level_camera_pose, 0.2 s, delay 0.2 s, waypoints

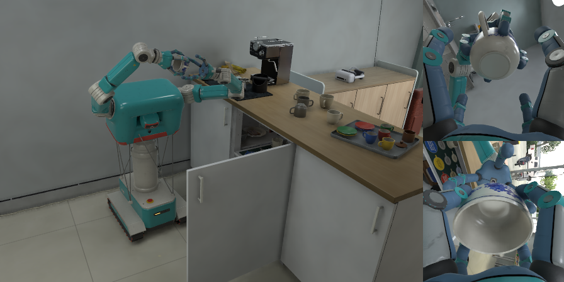R -125 432 1728, 79 35 50, 61 -51 -61, 70, tips 0 -42 123, 42 0 123, 0 41 123, -41 0 123. L -89 449 1752, -79 -33 -51, 50 -83 -24, 120, tips 0 67 123, 66 0 123, 0 -67 123, -66 0 123. Base. Camera 1618, 1 43 90, 100 -3 0
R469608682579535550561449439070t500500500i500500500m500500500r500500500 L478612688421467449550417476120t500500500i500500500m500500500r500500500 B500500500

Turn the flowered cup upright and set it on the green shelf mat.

R459612673577549542564447444055t500514497i479502496m499478495r521501495 L484613691423486437536410476120t500499500
